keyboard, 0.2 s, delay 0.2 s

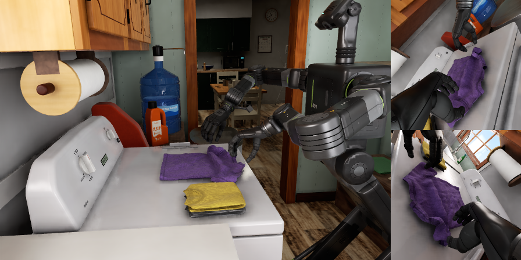R 71 384 1232, -26 97 -2, -60 -18 -78, 40, tips 15 19 124, 21 74 125, 4 75 125, -12 75 122, -28 77 109. L 163 384 1016, -31 95 -1, 80 25 -54, 41, tips 15 -19 124, 21 -74 125, 4 -75 125, -12 -75 121, -28 -77 109. Base. Camera 1353, -1 26 96, 100 2 0

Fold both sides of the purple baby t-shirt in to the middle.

R> d1 r16 w7 i1 q3 l2 x1 L> a5 r15 s13 k1 e5 l3 x1
